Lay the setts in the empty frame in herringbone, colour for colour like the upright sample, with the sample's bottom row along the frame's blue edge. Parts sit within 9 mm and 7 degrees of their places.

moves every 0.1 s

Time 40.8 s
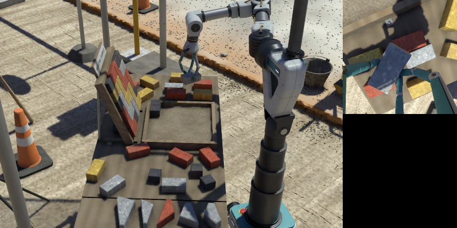C535 R526829812491600501440493580031t500445700i504502697m495502698e620742834

R462495432502467505500e449507503
R462494433503468505500e447507502
R463495433503468505500e441506498
R463495433504468505500e440508496
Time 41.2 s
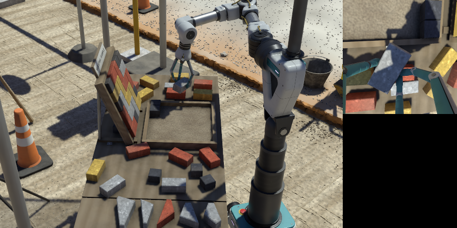C535 R513828790485599501416487553031t500445700i504502697m494502698e602744835

R463496433505468504500
R464496434505468505500
R466497436505470504500
R470497444505474504500
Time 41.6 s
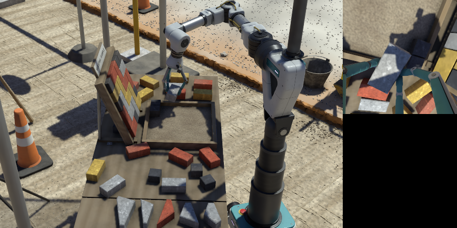C535 R500827769480598500404480519031t500445700i504502697m495502698e581746831

R476498454504479503500
R485497471503486502500
R494497485
hold
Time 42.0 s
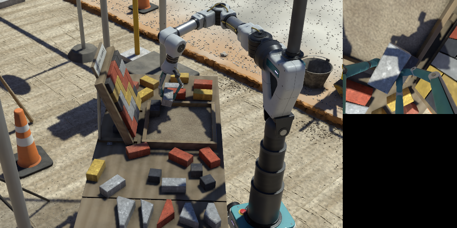C535 R495828760478598500403478503031t500445700i504502697m495502698e568747827

hold
hold
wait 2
R503497500
hold
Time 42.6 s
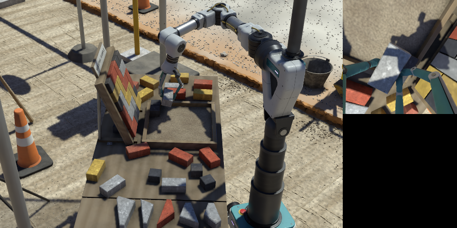C535 R495828760478597500403478503031t500445700i504502697m495502698e568747827

hold
R503497499
hold
hold
hold
